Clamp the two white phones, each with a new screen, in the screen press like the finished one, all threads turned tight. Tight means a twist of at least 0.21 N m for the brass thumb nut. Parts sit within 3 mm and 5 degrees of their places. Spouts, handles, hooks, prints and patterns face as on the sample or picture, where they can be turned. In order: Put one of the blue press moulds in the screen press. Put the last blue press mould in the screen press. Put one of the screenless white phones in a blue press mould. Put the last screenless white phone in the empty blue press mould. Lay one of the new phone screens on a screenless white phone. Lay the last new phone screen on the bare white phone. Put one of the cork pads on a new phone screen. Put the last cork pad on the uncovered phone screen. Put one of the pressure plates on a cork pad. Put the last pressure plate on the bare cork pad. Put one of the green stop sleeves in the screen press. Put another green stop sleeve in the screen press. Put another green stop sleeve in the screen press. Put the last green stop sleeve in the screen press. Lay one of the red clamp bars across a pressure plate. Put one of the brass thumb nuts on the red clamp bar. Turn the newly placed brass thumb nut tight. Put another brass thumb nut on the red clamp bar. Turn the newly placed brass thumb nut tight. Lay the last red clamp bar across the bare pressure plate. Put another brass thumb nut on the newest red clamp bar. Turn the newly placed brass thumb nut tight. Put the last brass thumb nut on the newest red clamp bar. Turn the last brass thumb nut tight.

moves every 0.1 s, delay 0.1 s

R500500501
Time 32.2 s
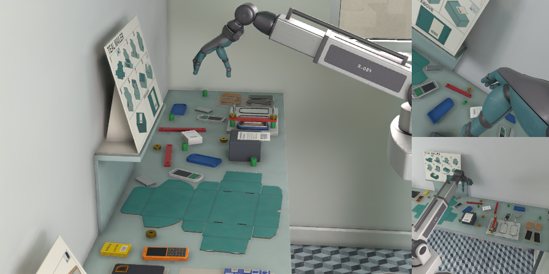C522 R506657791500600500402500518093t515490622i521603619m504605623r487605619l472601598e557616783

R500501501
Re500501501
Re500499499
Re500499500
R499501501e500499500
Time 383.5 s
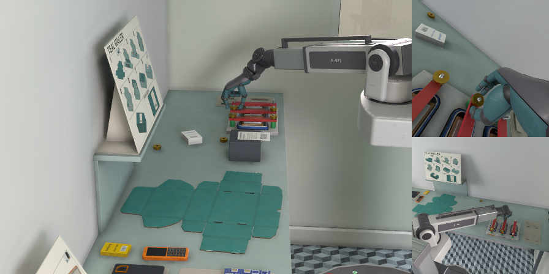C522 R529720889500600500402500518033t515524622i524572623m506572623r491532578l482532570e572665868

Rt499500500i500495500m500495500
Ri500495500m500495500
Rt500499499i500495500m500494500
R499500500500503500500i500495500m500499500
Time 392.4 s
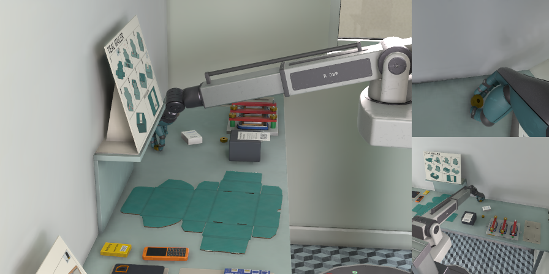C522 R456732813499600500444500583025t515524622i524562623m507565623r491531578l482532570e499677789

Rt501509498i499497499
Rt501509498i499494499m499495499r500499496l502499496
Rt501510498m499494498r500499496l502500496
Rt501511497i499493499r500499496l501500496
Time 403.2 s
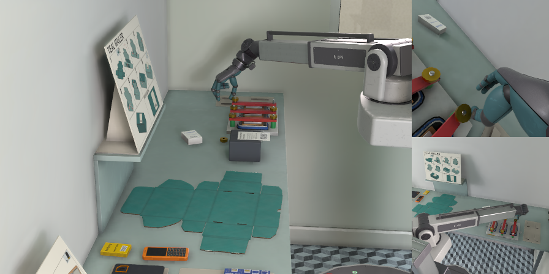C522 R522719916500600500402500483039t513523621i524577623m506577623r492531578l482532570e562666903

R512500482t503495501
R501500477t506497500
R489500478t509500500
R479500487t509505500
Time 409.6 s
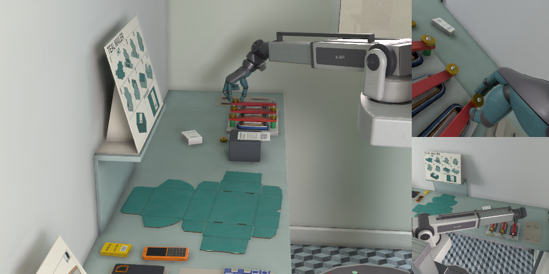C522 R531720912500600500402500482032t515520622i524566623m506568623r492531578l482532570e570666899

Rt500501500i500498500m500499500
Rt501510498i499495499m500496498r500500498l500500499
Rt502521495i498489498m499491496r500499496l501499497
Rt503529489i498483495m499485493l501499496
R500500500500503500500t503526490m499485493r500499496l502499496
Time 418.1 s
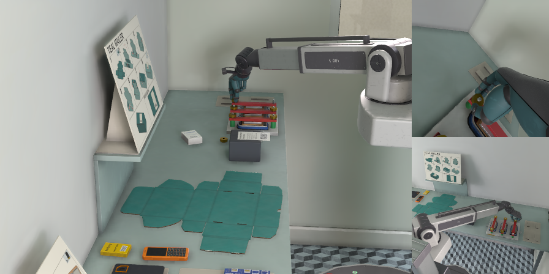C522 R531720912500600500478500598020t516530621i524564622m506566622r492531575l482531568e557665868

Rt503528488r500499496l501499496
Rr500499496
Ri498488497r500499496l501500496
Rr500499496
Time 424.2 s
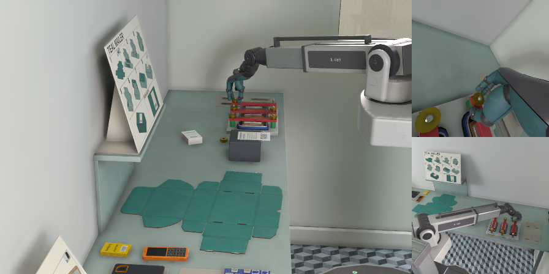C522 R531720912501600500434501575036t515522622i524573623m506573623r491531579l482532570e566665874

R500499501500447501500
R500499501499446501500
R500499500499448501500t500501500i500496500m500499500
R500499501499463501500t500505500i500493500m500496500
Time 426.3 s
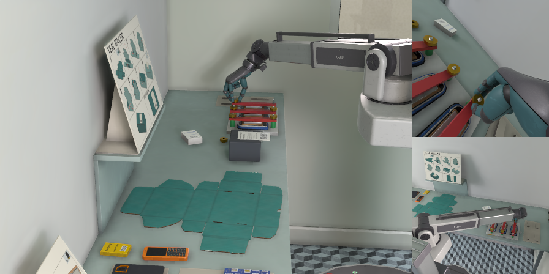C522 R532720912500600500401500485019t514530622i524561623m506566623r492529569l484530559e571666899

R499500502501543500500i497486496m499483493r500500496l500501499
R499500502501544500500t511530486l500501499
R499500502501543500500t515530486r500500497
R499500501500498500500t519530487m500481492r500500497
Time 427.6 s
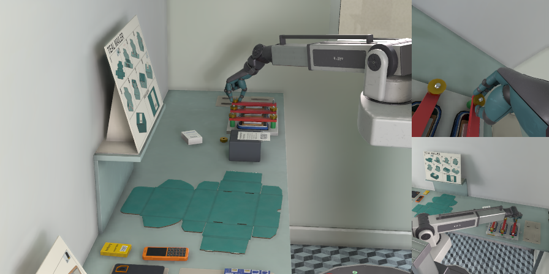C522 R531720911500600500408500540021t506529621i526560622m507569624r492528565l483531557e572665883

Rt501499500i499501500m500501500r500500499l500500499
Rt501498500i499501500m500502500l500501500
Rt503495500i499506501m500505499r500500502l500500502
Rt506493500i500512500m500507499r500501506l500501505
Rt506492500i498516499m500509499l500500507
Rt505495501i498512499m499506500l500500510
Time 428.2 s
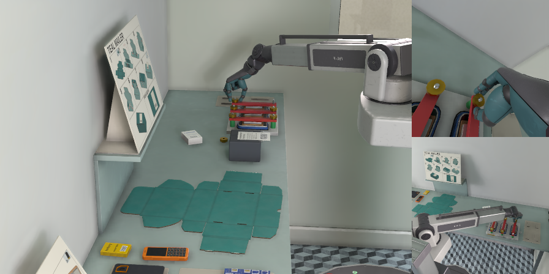C522 R531720912500600500408500540034t510523621i525569624m507575623r492529569l483531559e572665884

Rt503498501i499504499m499502500r499502507l499501509
Rt502500501i500499500m500498500r499502506
Rm500497500r499501503l500501504
Rm500497500r500501502
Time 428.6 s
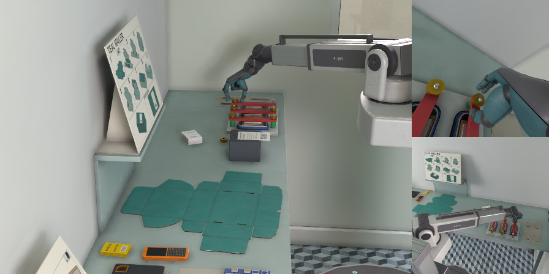C522 R531720912500600500408500540042t514520622i524576623m506578623r491531577l482532569e572665884

Ri500499500m500497500
Rl500500502
Rt501500500m500499500
hold
R499499499
R499493499
R499485499t500499500i500501500m500501500
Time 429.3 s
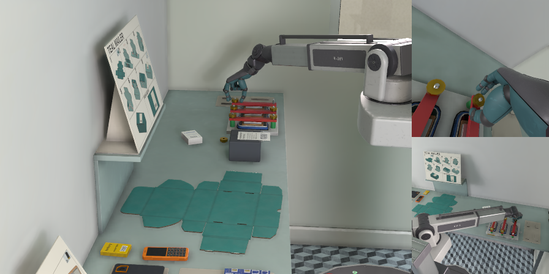C522 R531720911500600500408500540040t515520622i524575623m506575623r491532578l481532571e572665883

R498477492500505500500
R496472480500512500500
R494476464500518500500
R493485453500523499500
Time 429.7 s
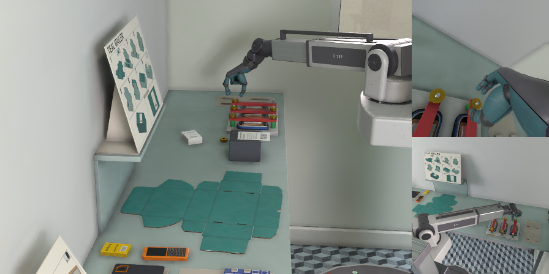C522 R531711908500600499412500547042t515519622i524576623m506576623r491532578l481532571e571658878

R492492447500526499500
R491496446501528500500
R490499446500530500500
R491500446500532500500
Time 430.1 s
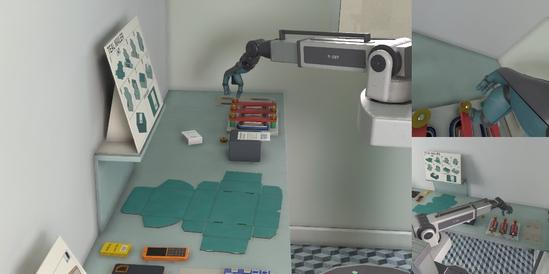C522 R528706887500600500434500575042t515519622i524576623m506576623r491532578l481532571e566654851

R491500447500533499500
R491500447500533499500
R491502447500533500500
R491504447500532500500
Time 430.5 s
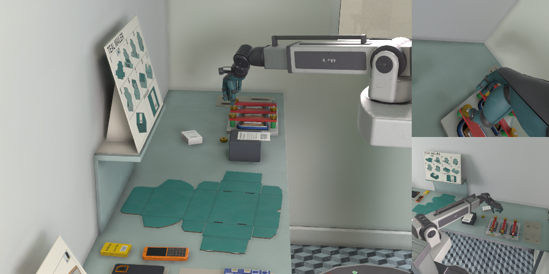C522 R523706862500600500480500598042t515519622i524576623m506576623r491532578l481532571e552654820

R491509448499531499500
R491515449499529499500
R493523456499526499500
R494531466499522499500
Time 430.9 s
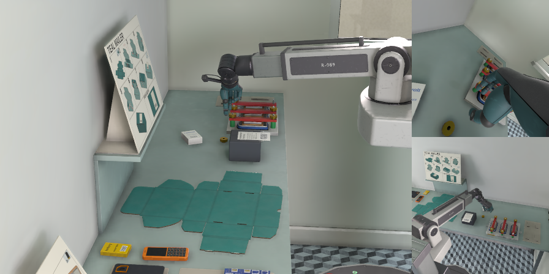C522 R520711840499600501523499597042t515519622i524576623m506576623r491532578l481532571e540659802

R496532479498516499500
R498526491498511499500
R499515498499506500500
R499507500
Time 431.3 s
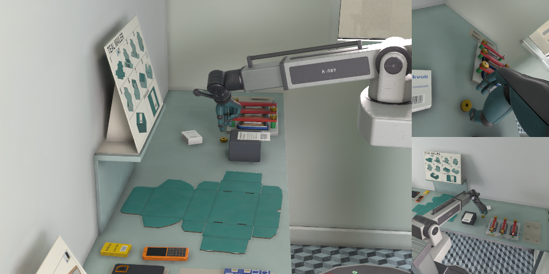C522 R519721833500600500542500591042t515519622i524576623m506576623r491532578l481532571e534666799

hold
hold
R498506500
R496513500499500499500
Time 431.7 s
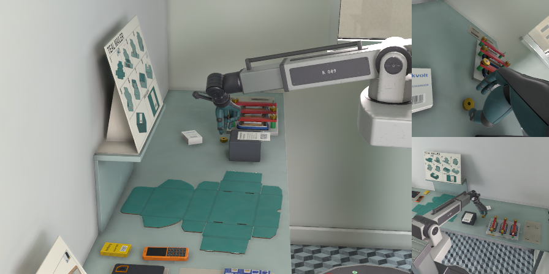C522 R519723832500600500543500590042t515519622i524576623m506576623r491532578l481532571e534667799

R496518500
R498520500
R499517500
R499511500
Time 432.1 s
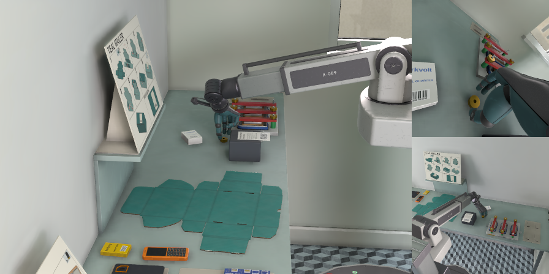C522 R518729832501600500543500590042t515519622i524576623m506576623r491532578l481532571e532673799

R500506501
R500502501
hold
Rt500502500i500499500m500498500
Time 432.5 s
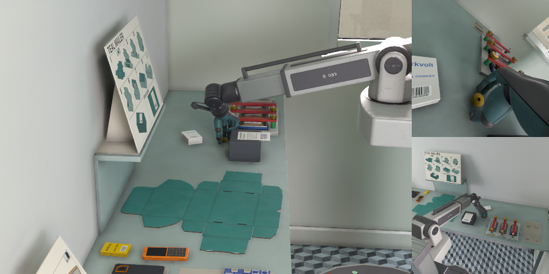C522 R518733832501600500543500590042t515519622i524576623m506576623r491532578l481532571e532676799

Rt500506500i500495500m500495500
hold
Rt500505500i500495500m500495500
Rt500504500i500495500m500495500
Rt500504500i500495500m500495500
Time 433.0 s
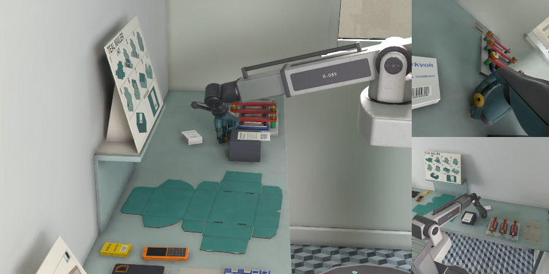C522 R518732832501600499543500590031t515525622i524571623m506570623r491532578l481532571e532676799

Rt500505500i500495500m500495500
Rt500505500i500495500m500497500
Rt500500499i500495500m500500499
Ri500495499m500500499
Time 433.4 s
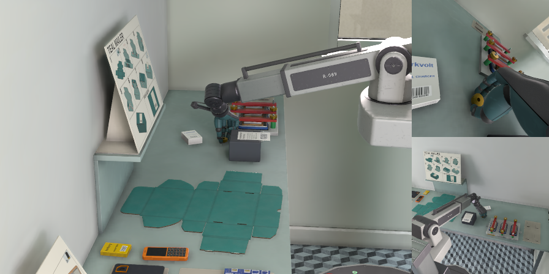C522 R518732832501600500543500590024t515527623i524565623m506567623r491532578l481532571e532676799

Rt500507498i499498500m500496499l501500500
Rt501515496i499496499m500493498r500499496l501500497
Ri499498500m500494499l502499496
Rt501514496i499495499m500493498r500499496
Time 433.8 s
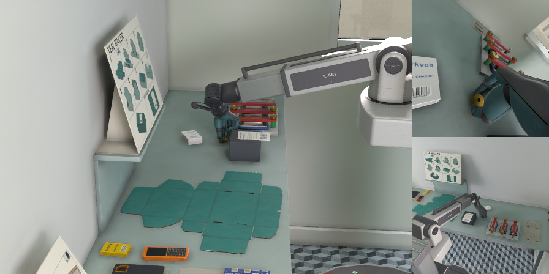C522 R518732832501600499543500590022t515528622i524564623m506566623r492532578l482532570e532676799

Ri499494498m499492497r500499496l502500496
Ri499493498m499491497r500499496l502500496
Rt501514496r500499496
R500499500m500491497r500499496l501499496
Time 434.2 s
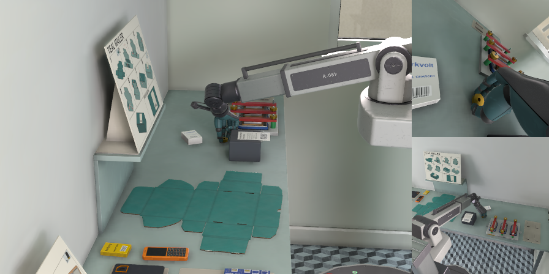C522 R518732832501600499543500590021t516529622i524563623m506566623r492530572l483531564e532676799

R500491500500499500500r500499496l501499496
R500481501500498500500t501515495r500499496
R502467504500494500500m500490497r500499496l500500497
R505457509500489500500t501517494i499493498m500490496r500499496
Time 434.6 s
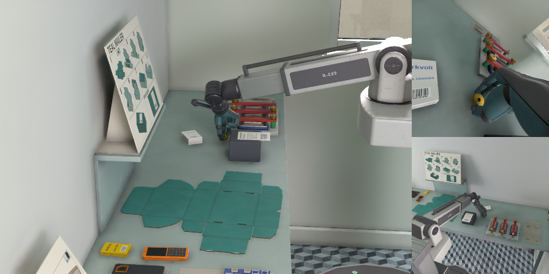C522 R518727832501600499541500591021t516529622i524563623m506566623r492529568l484530560e533669799

R513456519500485500500t501518494i499492498m500489496r500500496
R519462530500482500500l500501499
R525472539500480500500m499489496r500500497l501501499
R528482544500478500500r500501497
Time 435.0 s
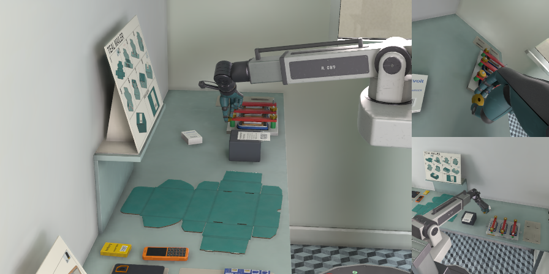C522 R523712839501600499523501597020t516529622i524563622m507566623r492528565l483530557e543658804

R531491546500476500500
R531496547501476501500
R531499547501475501500
R531501547501475501500
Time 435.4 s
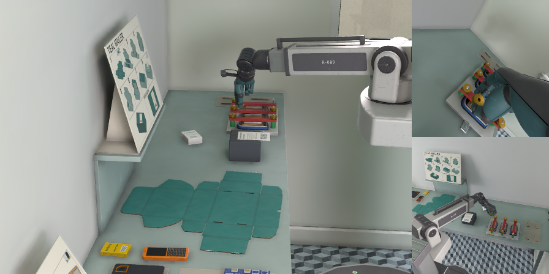C522 R535706858501600499490501599020t516529622i524563622m506566623r493529564l483531556e563653818

R532501547500475500500
R532501548500475500500
R531501548501476501500
R531501548501477501500
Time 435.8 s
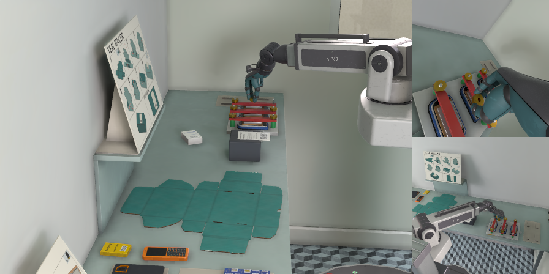C522 R551706880500600499451501587020t516529622i524563622m506566623r493529564l483531556e586653842

R531502547501478500500
R530503546500479500500
R528506544500481500500
R526509540501484500500
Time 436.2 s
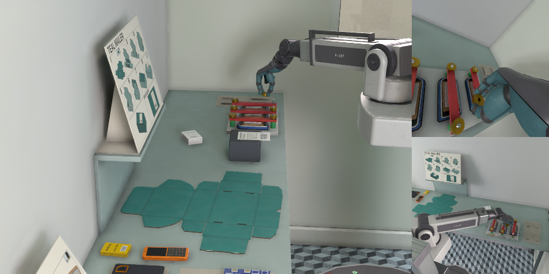C522 R564707899499600499427500568020t516529622i524563622m506566623r493529564l483531556e600654864

R518513527501489500500
R509514514501494499500
R503510505500497499500
Rt500518494m500488495
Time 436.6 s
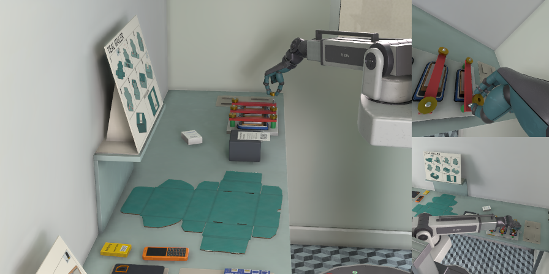C522 R571713909500600500418500557020t516529622i524563622m506566623r493529564l483531556e605659874

hold
hold
hold
hold
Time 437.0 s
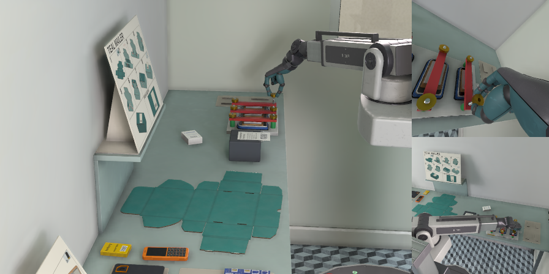C522 R571713909500600500418500557020t515529622i524563622m506566623r493529564l483531556e605659874

R498499499
hold
R498500500
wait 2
R499502499503500500500
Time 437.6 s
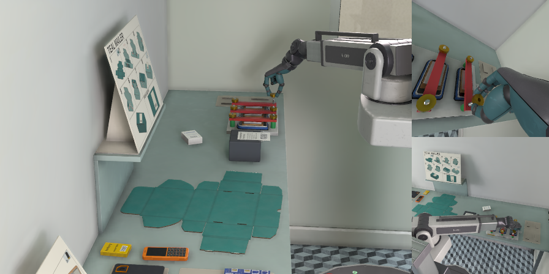C522 R571713909500600500418500557020t515529622i524563622m506566623r493529564l483531556e605659874

R500503498506500499500
hold
R499501499
hold
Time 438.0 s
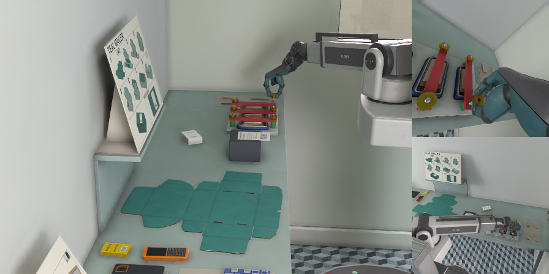C522 R571714909501600505418498557020t515529622i524563622m506566623r493529564l483531556e605660871

hold
R499500499
R499502499
R499504499500501501500
R499506499
R500506499
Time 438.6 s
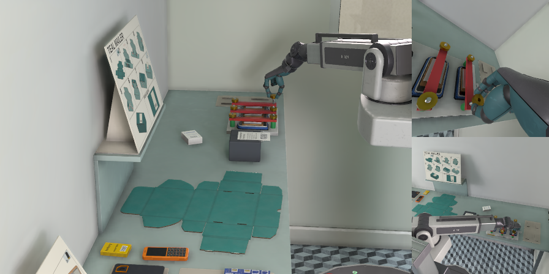C522 R571715909500600505418497557020t515529622i524563622m506566623r493529564l483531556e605661871

R499499500
hold
hold
Rt501518494i499495499m499488495
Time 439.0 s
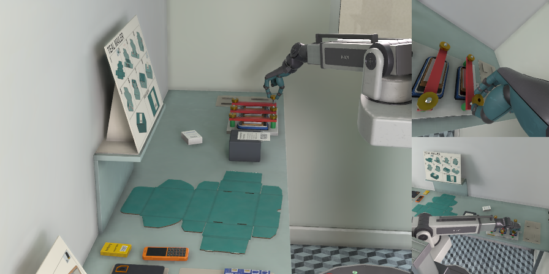C522 R571715909500600505418497558020t515529622i524562622m506566623r493529564l483531556e605661871

R499500500
hold
hold
R499499499
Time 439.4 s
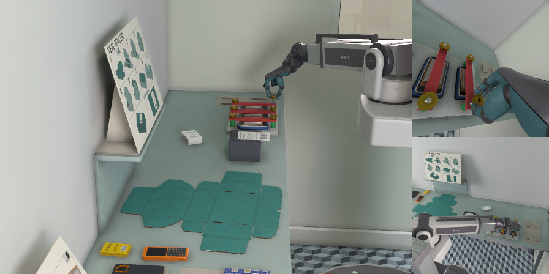C522 R571715909500600505418497558020t515529622i524562623m505566623r493529564l483531556e605661871

hold
R499502499
R500505500
R499506500
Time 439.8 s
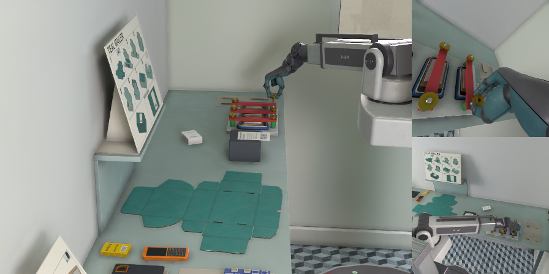C522 R571715908500600505418497558020t515529622i524562623m505566623r493529564l483531556e605661870

R499506500
R499506500
R499506500
R499504500
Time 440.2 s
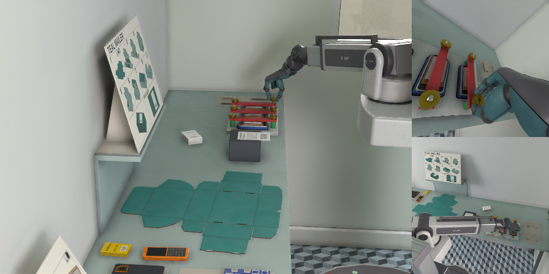C522 R571717909500600505418497558020t515529622i524562623m505566623r493529564l483531556e605663871

R499502499
hold
R499501500
Ri498493498m500487494
Rt500510497i499496499m500493497r500500499
Rt500501500i500499500m500499500r500500499
Rt500499500i501501500m500501500r499500500
Ri500501500m500501500r499500500
Rt500499500i500501500m500501500r500500499
Ri500501500m500501500r500500499
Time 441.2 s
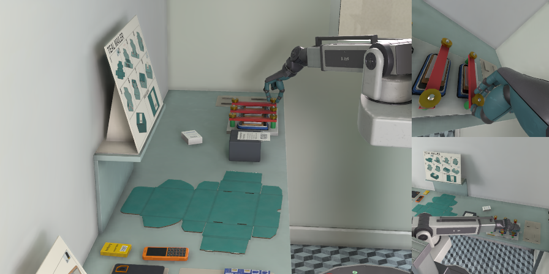C522 R571719908500600505418497558024t515527622i524564623m505568623r492529564l483531556e605664871

Rt500496500i500505500m500504500
Rt500492499i500509500m500508500r500500503l500500506
Rt500491499i500511500m501509500r499501510l500500505
Rt500494500m501506500l499501510
Rr499501505l500500505
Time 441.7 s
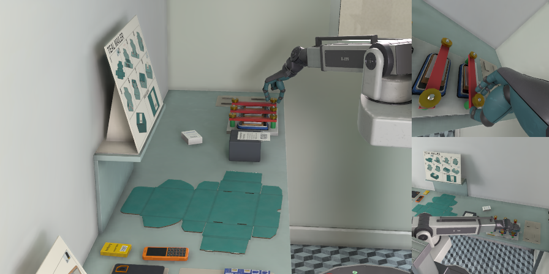C522 R571719908500600505418497558038t515521622i524572623m505575623r492529568l483531560e605664871

Rr499502505l499501507
Rr500501503l500501506
Ri499501500r500501503
Rr500500502
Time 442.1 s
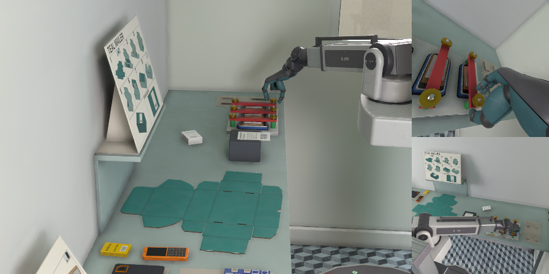C522 R571719908500600505418497558044t515518622i524576623m506577623r491531576l482532568e605664871

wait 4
R500500500
hold
hold
hold
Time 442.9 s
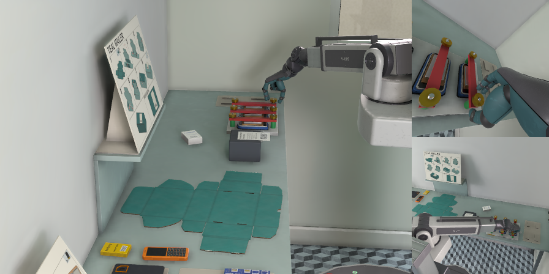C522 R571719909500600505418497558044t515518622i523577623m506577623r491531579l482532570e605664871

R494501506498499500500
R490502510495499499500
R484501504
R479500496
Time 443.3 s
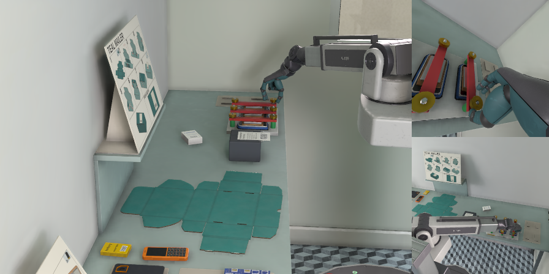C522 R569719911500600501418500557046t515516622i523577623m506577623r491531579l482532570e604664874

R477500500t501505499
R478500511t501508499
R488500520t499510498
R500500523t496509499
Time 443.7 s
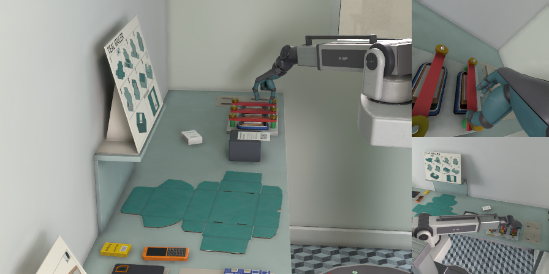C522 R560719912501600500418500557048t520515622i523577623m506577623r491531579l482532570e596664876

R512500519t493506499
R520501511500500501500t492500500
R522501498t493497500
R518500487t498495501
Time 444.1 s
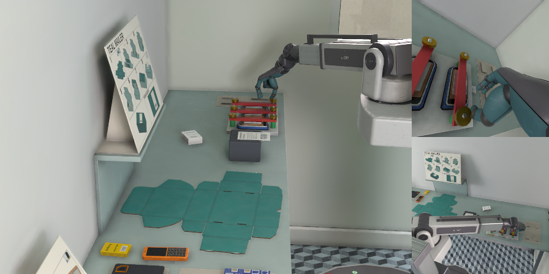C522 R566719919500600500418500557039t514524621i523577623m506577623r491531579l482532570e599665883

R506500480t501495501
R495500478t503495501
R484500483t506496501
R477501491t508500501
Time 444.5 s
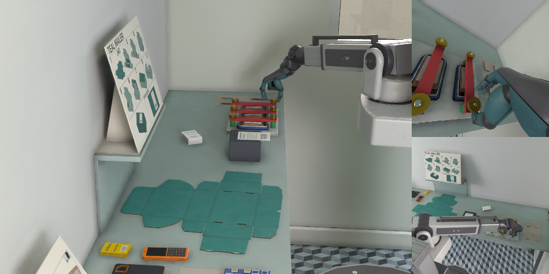C522 R568719911500600500418499557048t508514622i523577623m506577623r491531579l482532570e603664876

R476501505t509505500
R481501516t504508499
R493500523t501510498
R505500523t497509498
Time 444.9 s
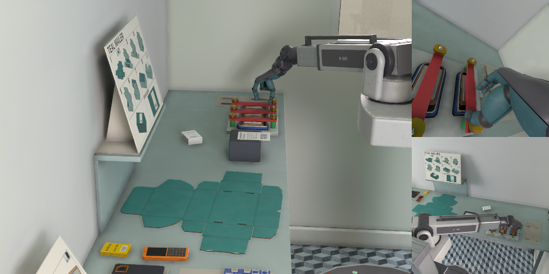C522 R560720913500600500418500557048t522514623i523577623m506577623r491531579l482532570e596665877

R516500516t493506499
R522501505t491500500
R520501493t491495501
R514501483t494490502
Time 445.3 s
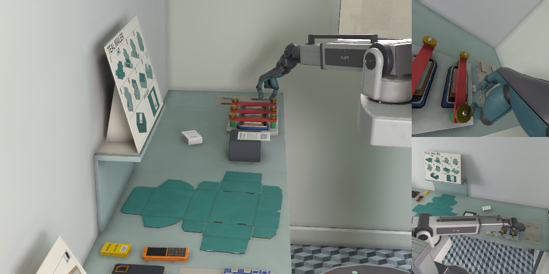C522 R567719918500600500418500558034t516529620i523577623m506577623r491531579l482532570e600665883

R501501478t497488502
R490501478t501489502
R480500487t506493501
R476500497t509499501
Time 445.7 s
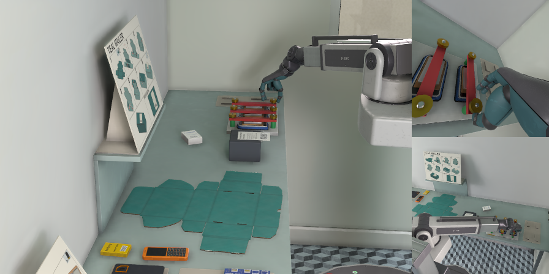C522 R567720910500600500418500557049t506513622i523577623m506577623r491531579l482532570e603665876

R478501511t509504500
R485501520t504509499
R499501524t499509498
R511500521t494509498
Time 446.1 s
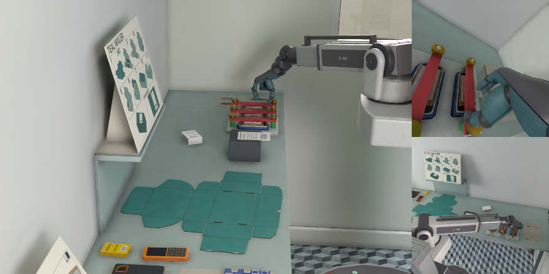C522 R560720915500600500418500558045t525517622i523577623m506577623r491531579l482532570e596665880

R520501512t492504499
R523501500t490497501
R518501487t491493502
R508501479t494489502
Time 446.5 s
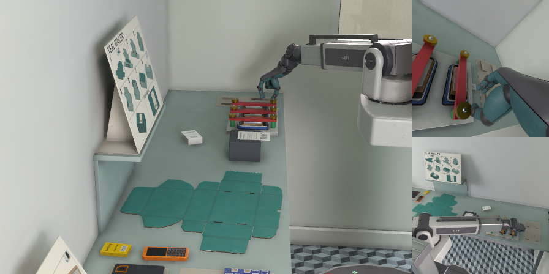C522 R568720918500600500418500558035t515527620i523577623m506577623r491531579l482532570e601665882

R495501478t498489502
R484501482t503491501
R477501492t507496501
R476501504t510502500
